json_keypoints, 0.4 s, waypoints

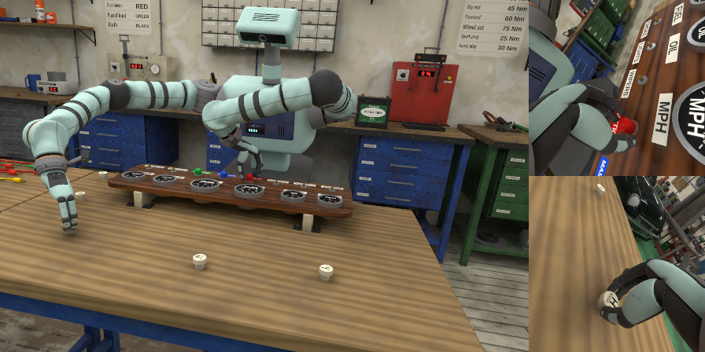R 678 -334 28, 0 0 -100, 68 73 0, 19, tips 13 25 104, 20 57 105, 6 56 105. L 334 -5 77, 0 5 -100, 76 -65 -3, 30, tips 13 -17 105, 21 -61 105, 5 -59 105. Base. Camera 1295 215 390, -94 -17 -30, -20 98 6
{"right": {"points": [678.0, -334.6, 147.8, 664.8, -348.7, 27.8, 691.4, -320.2, 27.9], "thumb": [12.7, 24.6, 103.9], "index": [20.0, 56.5, 105.3], "middle": [5.6, 55.8, 104.9]}, "left": {"points": [333.7, -10.9, 196.5, 352.7, -21.6, 75.8, 314.6, 11.3, 77.5], "thumb": [13.0, -17.5, 104.6], "index": [20.6, -61.4, 105.3], "middle": [5.2, -59.4, 104.9]}, "base": [0.0, 0.0, 0.000]}

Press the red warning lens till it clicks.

{"right": {"points": [678.0, -335.2, 167.8, 669.9, -343.2, 47.8, 686.3, -325.6, 47.9], "thumb": [14.1, 39.5, 99.2], "index": [18.8, 47.0, 102.4], "middle": [5.4, 48.6, 102.3]}, "left": {"points": [348.6, -19.2, 216.6, 368.2, -35.5, 96.5, 328.9, -1.5, 96.8], "thumb": [13.0, -17.1, 104.6], "index": [20.1, -62.0, 105.1], "middle": [5.2, -60.6, 104.9]}, "base": [0.4, 0.2, -0.001]}
